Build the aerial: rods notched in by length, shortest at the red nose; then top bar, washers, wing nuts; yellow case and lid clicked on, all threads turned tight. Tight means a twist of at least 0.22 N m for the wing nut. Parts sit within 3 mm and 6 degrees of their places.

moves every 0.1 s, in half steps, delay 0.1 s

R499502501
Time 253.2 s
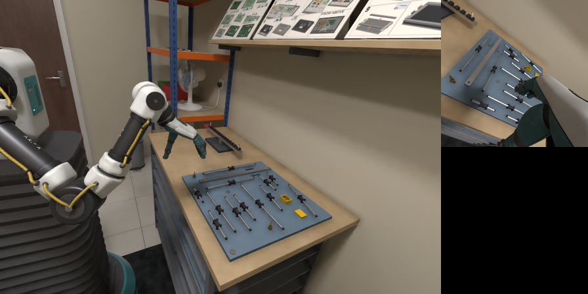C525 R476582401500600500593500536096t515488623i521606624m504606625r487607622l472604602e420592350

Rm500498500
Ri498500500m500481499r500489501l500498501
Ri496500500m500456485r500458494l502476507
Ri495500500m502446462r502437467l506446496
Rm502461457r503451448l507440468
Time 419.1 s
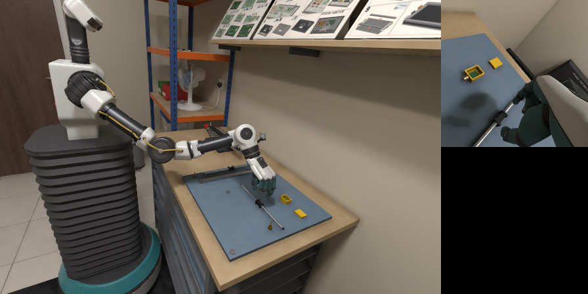C525 R548618405500600500571500429027t515517625i515576626m506543574r490540566l478539560e452591420

R499516499
hold
hold
R498514496
R500524494501498501500
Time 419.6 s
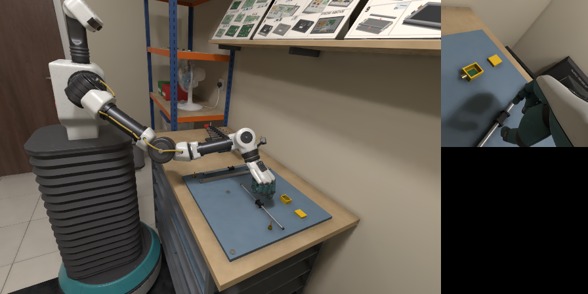C525 R548621405500600499569499428027t515517625i515576626m506543574r490540566l478539560e452591420

R500532494
R501530496
R499528499
R499522499
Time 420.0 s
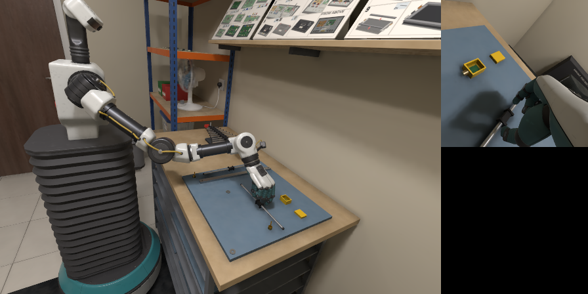C525 R549626404499600500570500428027t515517625i515576626m506543574r490540566l478539560e452592421

R497512497
R498506496
hold
hold
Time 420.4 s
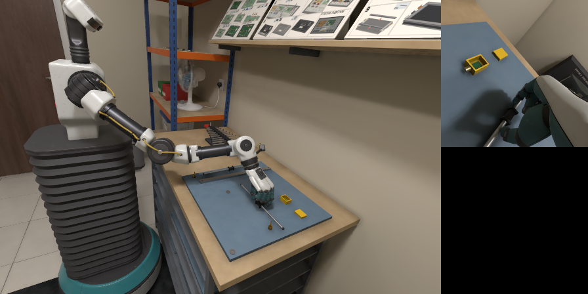C525 R549628404499600500570500428027t515517625i515576626m506543574r490540566l478539560e451593421

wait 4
R500504497
hold
hold
hold
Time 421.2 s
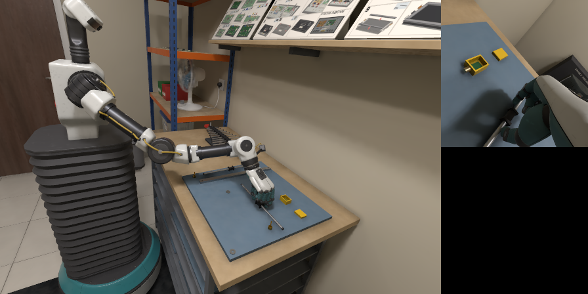C525 R549629404500600500570500428027t515517625i515576626m506543574r490540566l478539560e451592421

Rt500506500i500494500
R497504497
Rt500505500i500494500
Rt500505500i500494500
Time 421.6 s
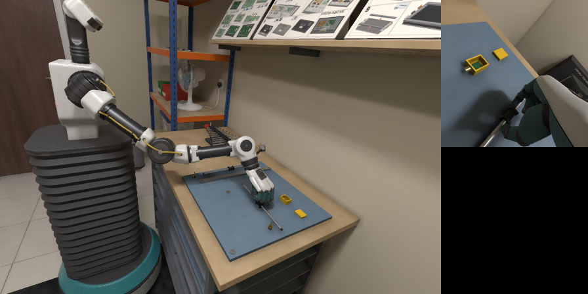C525 R549629404500600500570500428020t515522625i515571626m506543574r490540566l478539560e451592421

Rt500505500i500494500
Rt500502500i500498500
Rt500504499i501494499
Rt501509497i502490497m500500498r500500497l501501498
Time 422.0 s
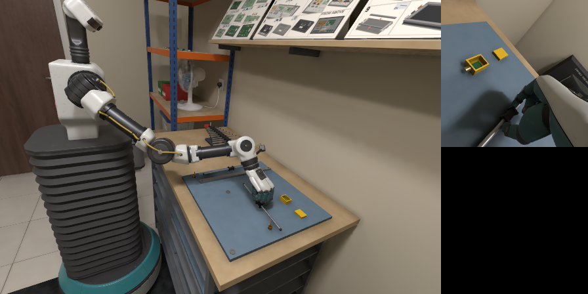C525 R549629404500600500570500428017t515524625i515569626m506543574r490540566l478539560e451592421

Rt501512496i502487496m500500497
Rt501512497m500500497r500500497l501501497
Rm500500497r500500497
R499498499m500500497r500500497l500500498
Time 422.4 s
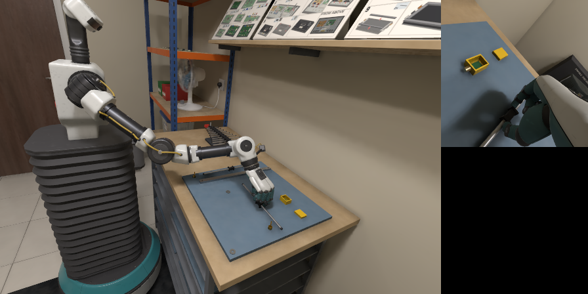C525 R549629404500600500570500428015t515525624i516567625m506543571r490540563l479540557e451592421

R499490499m500500497r500500497l500500498
R499478501501498499500
R496466507501492499500t501513497m500500497r500501497l500501498
R495456517500484500500
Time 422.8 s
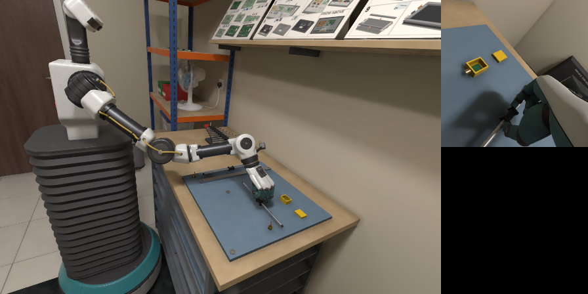C525 R549626405500600500570500429016t515525624i516567625m506544567r490540560l479540554e451592421

R494448527500474500500m500500497r500501498l500501498
R493446534500466500500
R491448536501464501500m500501498r499501498l500501498
R491448539501464501500
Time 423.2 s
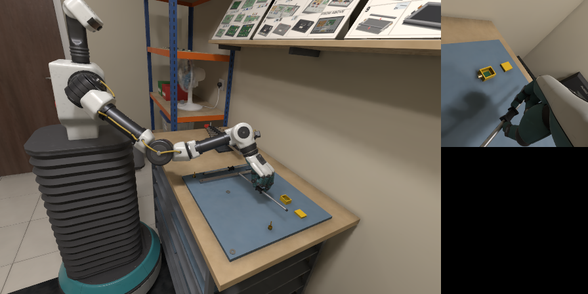C525 R548615411500600500583500444016t515525624i516567625m506544564r490541557l478542552e451593419

R493448540501464501500
R493456534500468500500
R494464527501476499500
R496478516500486500500
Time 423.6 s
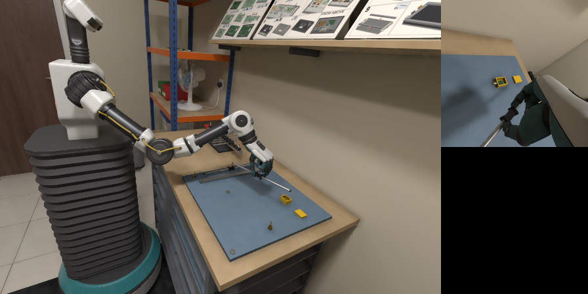C525 R547605419500600499593500464016t515525624i516567625m506545563r490542556l478542551e451592419

R497490506501494501500t502512498r500501500
R499500499
hold
hold
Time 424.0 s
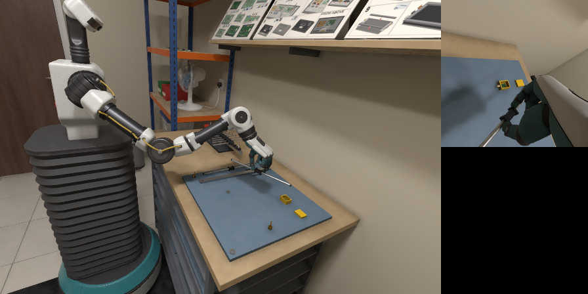C525 R546603421499600500595501468016t515525624i516567625m506545563r490543556l478542551e452591419

B500501501
B501508511
B501522528
B501536545
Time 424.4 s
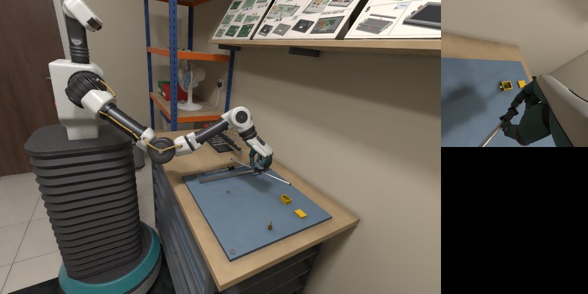C525 R547603425499600501595501470016t515525624i516567625m506545563r490543556l478542551e452591421

B501545555
B501547558
Rt501509498i500492498 B501540550
Rt501506499i500495499m500500501r500500501l500499501 B501526534
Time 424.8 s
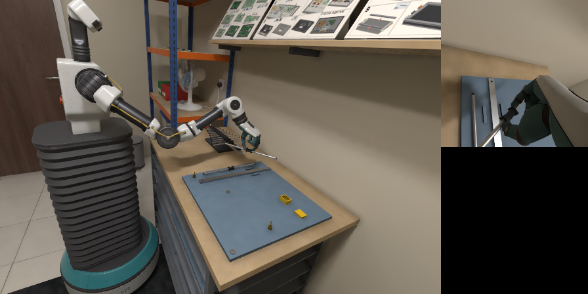C525 R542603473499600500599501485016t516525624i515567625m506545563r490543556l478542551e450591450

Rm500500502r500500502l501499502
hold
Rm500500502
Rr500499501
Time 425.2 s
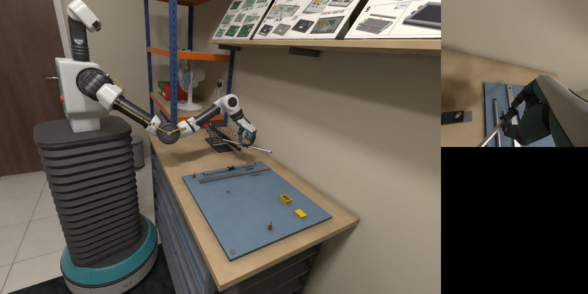C525 R541603482499600500599501489016t516525625i515568625m506544565r490542558l479541553e448591460

hold
hold
hold
hold
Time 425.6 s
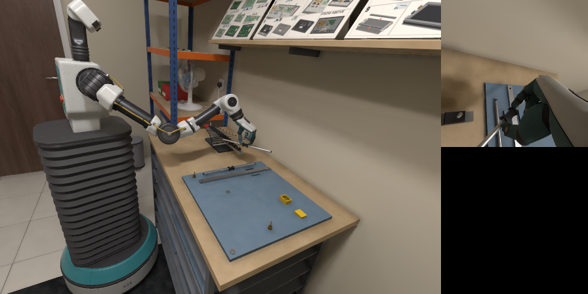C525 R540603483499600500599501489016t516525625i515568625m506544566r490542559l479541553e448591461

hold
hold
R492496512500490500500
R488492527500478500500
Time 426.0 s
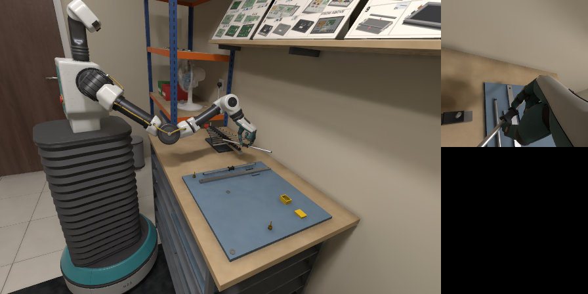C525 R540603483499600500599501489016t516525625i515568625m506544566r490542559l479541553e448591461

R483492539500468500500
R480496545500464500500
R478500547501462499500
R479500549503462500500
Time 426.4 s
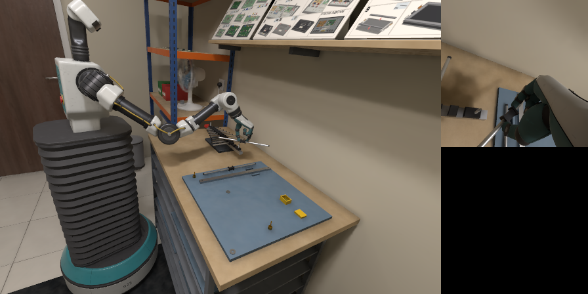C525 R537601492499600499599501511016t516525625i515568625m506544566r490542559l479541553e448592462

R480500547501460501500
R480498547500460500500
R479504549500462500500
R479508549501462499500
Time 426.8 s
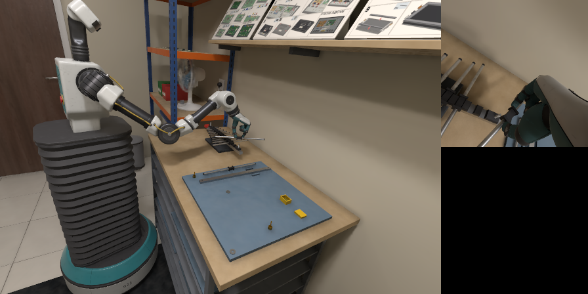C525 R533601502500600499592501538016t516525625i515568625m506544566r490542559l479541553e447593465

R480514545503462500500
R482520543503462500500
R484532535501462501500
R488542524500464500500
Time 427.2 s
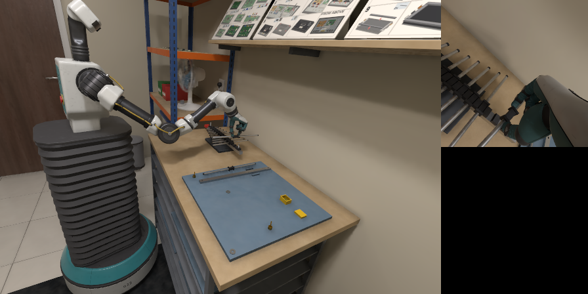C525 R529604512500600500579500561016t516525625i515568625m506544566r490542559l479541553e446593468

R493546510500470500500
R497540503500478500500
R500524497t500507499i501494499
hold
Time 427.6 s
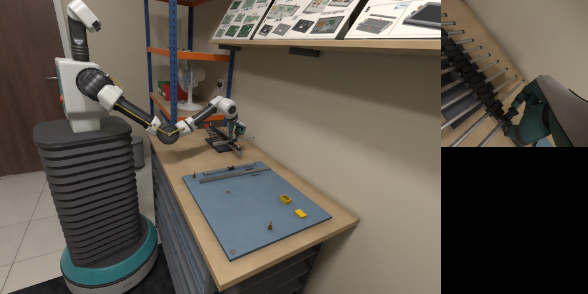C525 R528612515500600499566501576016t516525625i515568625m506544566r490542559l479541553e446594468

R500502494503500500500
hold
hold
Ri501492498
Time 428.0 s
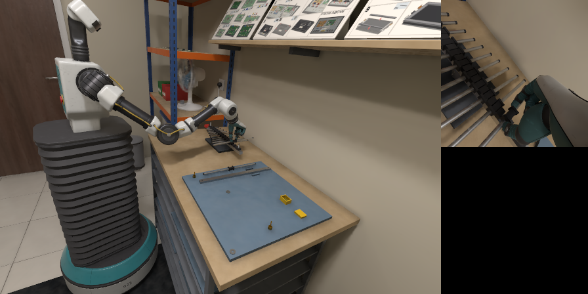C525 R528612515500600500565500576016t515525625i515568625m506544566r490542559l479541553e446594467

R498504496499500501500t500507498
R498506496499500504500m500500499r500501499
R498510496
R498512496
R498514496l500500499
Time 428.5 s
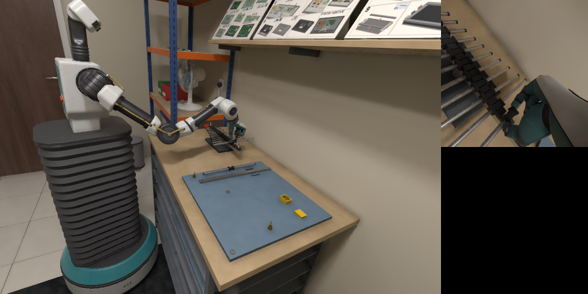C525 R528613515498600500565502576016t515525624i515568625m506544565r490542558l479541553e446594468

R498514496
R498514496
R498514496
R500514497
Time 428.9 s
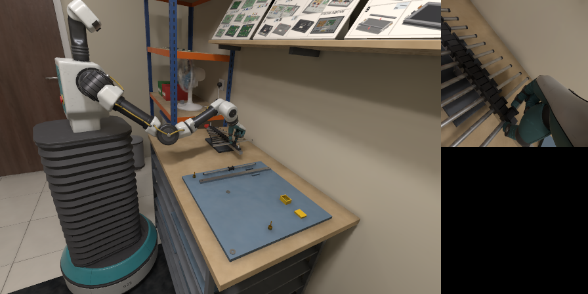C525 R528615515498600500565502576016t515525624i515568625m506544565r490542558l478541552e445595467

R500514497
hold
R498502496500500500500
hold
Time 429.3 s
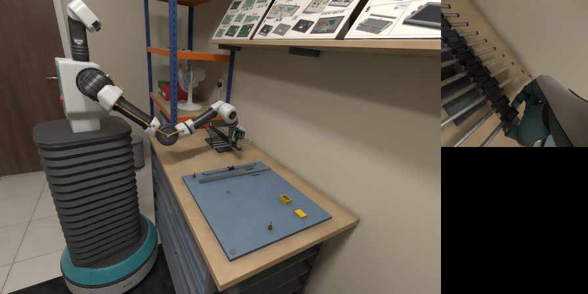C525 R528617515498600500565502576016t515525624i515568625m506544565r490542558l478541552e445595467

hold
Rt501507499i500493499
R500500497t500503500i500497500
Rt500499500i500501500
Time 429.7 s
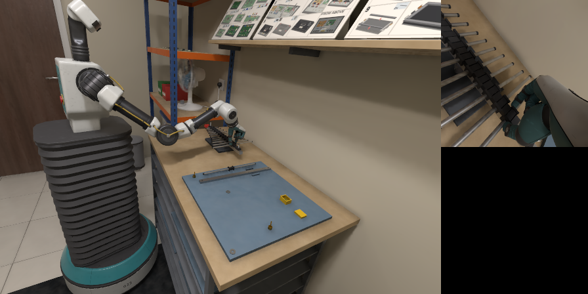C525 R528617515498600499565502576016t515525624i515568625m506544565r490542558l478541552e445595467

Rt500497500i501503500
Rt500495500i500505500
Rt500494500i500507500m500499504r500499502l500499502
Ri500505500m500500506r500498504l500499504
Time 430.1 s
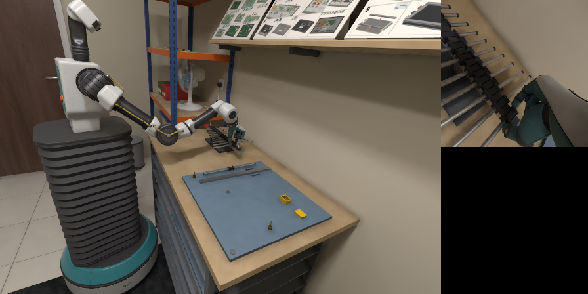C525 R528617515498600499565502576021t515522624i515571626m506544565r490542558l478541552e445595467

Ri500502500m500500506r500498504l500499503
R498492496m500500505r500498503
R498476493500502500500r500499503l500500502
R498460473500510500500m500500502
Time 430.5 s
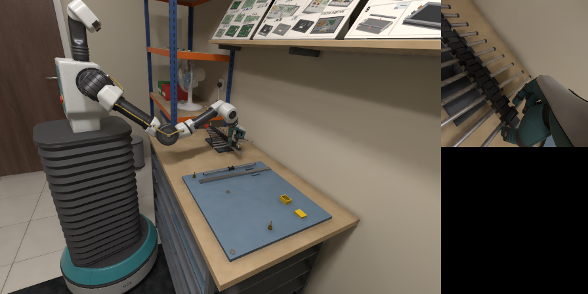C525 R528617515498600499565502576027t515518624i515576626m506544572r490540562l478540555e445595467

R495454441500522500500r500500502
R491462410500532500500l500500502
R491476390501536499500r500501501
R490488384501538499500r500501501l501499502
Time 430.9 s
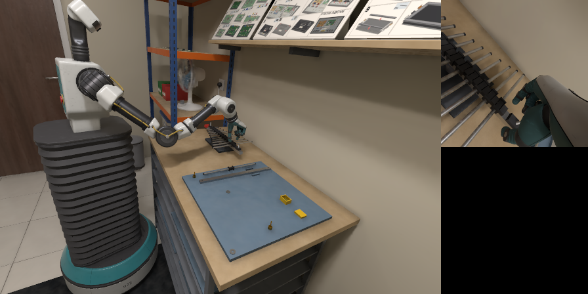C525 R527608505498600499575502566027t515518624i515576626m506544574r490539565l478540558e445595459

R492494383500538500500
R492502386500538500500
R490516384499538499500
R490538403499536499500
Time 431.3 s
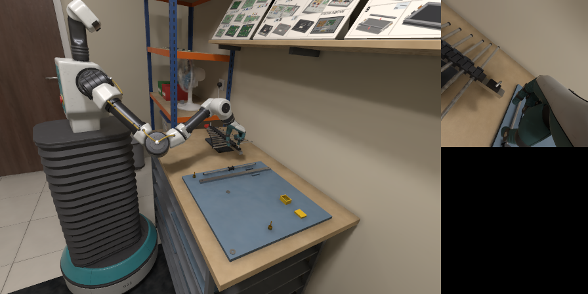C525 R525606482499600500590501544027t515517624i515576626m506544574r490540566l479539560e442595434

R493566428500536500500
R496574461500528500500
R497564483500518500500
R497538494500508500500
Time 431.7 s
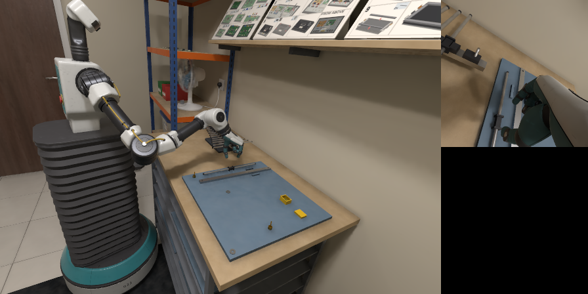C525 R524616468500600500598500522027t515517624i515576626m506544574r490540566l479539560e435593419

R498518496500504500500
R500506494
hold
hold
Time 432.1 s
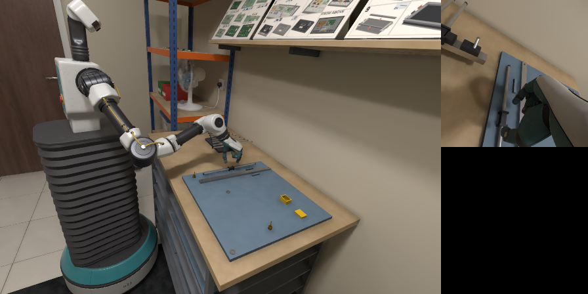C525 R524621468500600499598500518027t515517624i515576626m506544574r490540566l479539560e434596420

R498518493
R498536493501498499500
R498542493
R498534493
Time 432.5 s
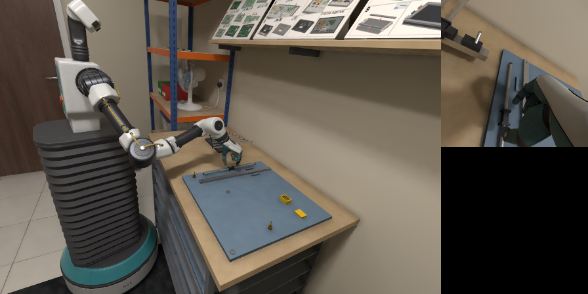C525 R524625467500600500598500518027t515517624i515576626m506544574r490540566l479539560e433597420

R498518496
hold
R500502497
hold
hold
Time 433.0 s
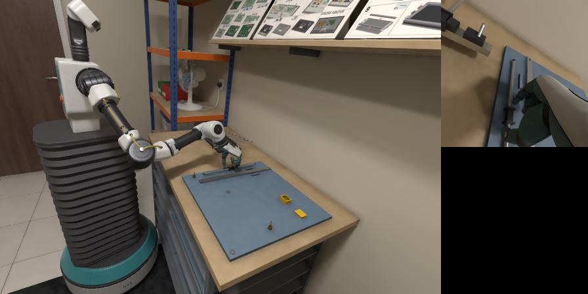C525 R524628467500600500598500519027t515517624i515576626m506544574r490540566l479539560e431599421

R498504496t500505500i500494500
hold
Rt500505500i500494500
Rt500504500i500494500
Rt500504500i500494500
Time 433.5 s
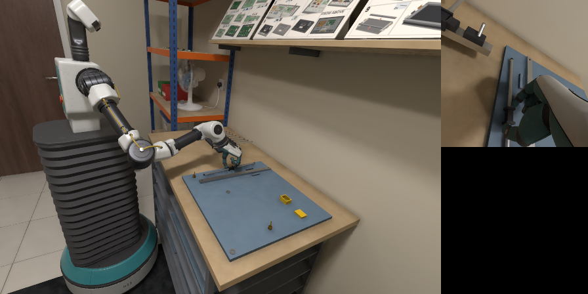C525 R524628467500600500598500519019t515523624i515570626m507544574r490540566l479539560e431599421

Rt500504500i500493500
R500504494t500503499i500495498
Rt501508498i501492497m500500498r500500498l500500498
Rt501513497i502488496m500500497r500500497
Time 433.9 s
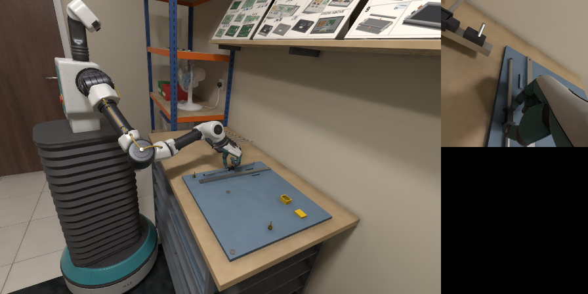C525 R524628467500600500598500519017t515523625i515566626m507544574r490540566l479539560e431599421

Ri502489497m500500497l501500497
Rm500500497r500500497
R498498496m500500497r500500497l501501497
R498488496m500500497r500500497
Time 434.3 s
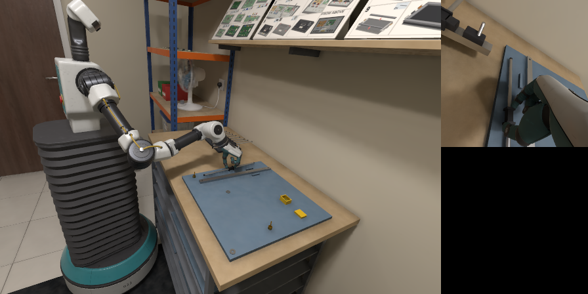C525 R524629467500600500598500519016t515524624i515566625m507544570r490540562l479539556e431599421

R500474497
R501460499m500500497r500501497l500500498
R502446510500502500500
R505430527500504500500m500500497l500500498
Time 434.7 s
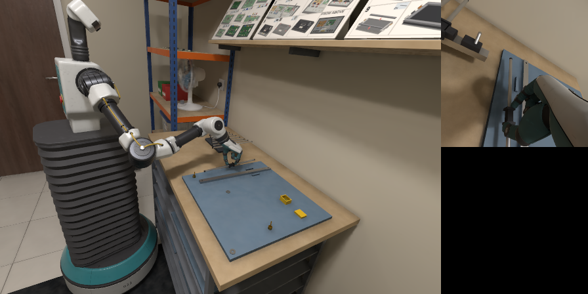C525 R524622467500600500598500518016t515524624i515566625m507544566r491541559l479540553e433597420

R509428549m500500497r499501498l500501498
R512438572500504500500
R516456586
R516466594500504500500m500501500r500502499l500501499
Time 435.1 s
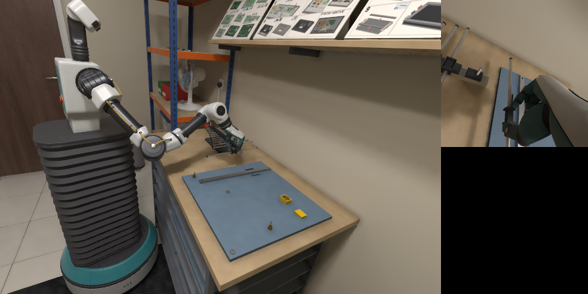C525 R526609479500600500599500516016t515524624i515566625m507544563r490542556l479541551e439598434

R516474597
R516482597500504500500
R516500589
R514528573
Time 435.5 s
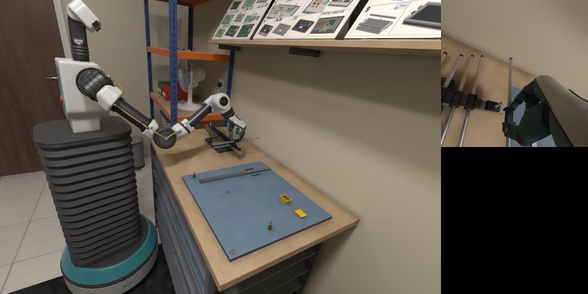C525 R530604499500600500599500513016t515524624i515566625m507545563r490543556l478542550e443598463

R507546548500502500500
R504546520
R500530500501502499500
R500516494
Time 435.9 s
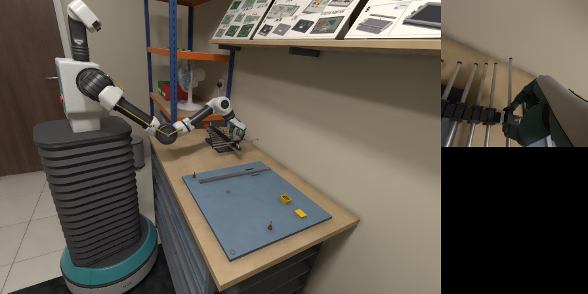C525 R532611509500600500599500512016t515524624i515566625m507545563r490543556l478542550e441597475

hold
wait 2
R498504496
R498508496501500499500
R500512497
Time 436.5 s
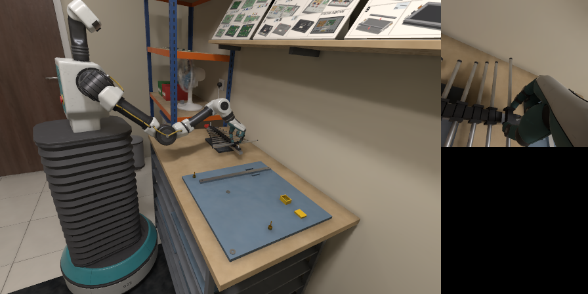C525 R531612508500600500599500512016t515524624i515566625m507545563r490543556l478542550e441598474

R500512497
R500512497
R498514496
R498514496
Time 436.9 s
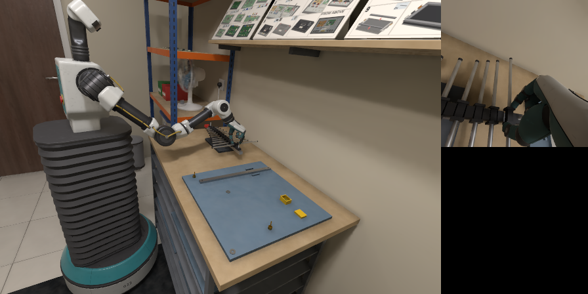C525 R532614509501600500599499512016t515524624i515566625m507545563r490543556l478542550e440599474

R498514496
R500514497
R500514497
hold
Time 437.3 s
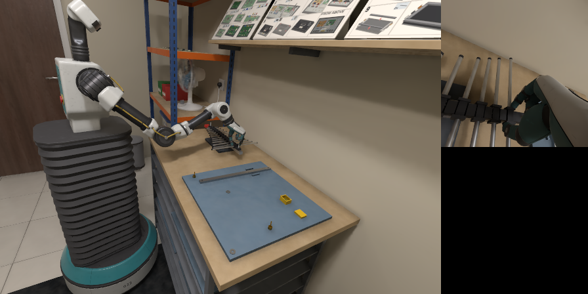C525 R531617508501600500599499512016t515524624i515566625m507545563r490543556l478542550e439600474

R500502497
hold
R498502496
hold
